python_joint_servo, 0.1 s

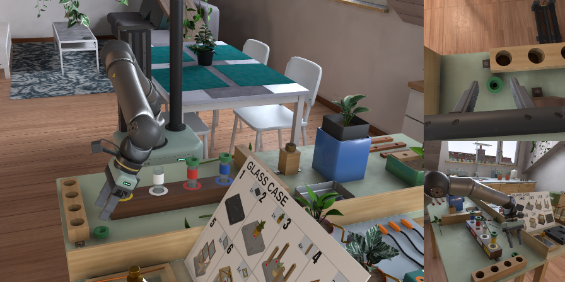R joints 33 46 34 73 -57 73 -77, 647 -254 82, 0 -50 -87, -100 -1 0, 54. Torso joints 402. Camera 1649 -369 711, -85 34 -41, 35 93 4
arm.servo_j([0.568, 0.798, 0.591, 1.273, -0.992, 1.272, -1.351])
arm.gripper.move(0.054)
torso.move(0.402)

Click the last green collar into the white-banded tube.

arm.servo_j([0.569, 0.798, 0.589, 1.284, -0.995, 1.261, -1.345])
